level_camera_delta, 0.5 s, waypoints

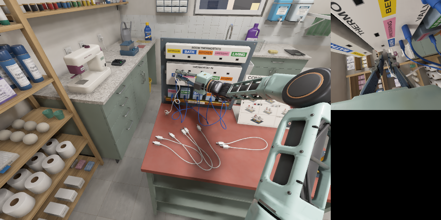R 78 350 730, -75 0 66, 0 100 0, 16. Base. Camera 636, 0 64 77, 100 0 0

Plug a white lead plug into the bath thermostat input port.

R502498514500500500484 B501501500
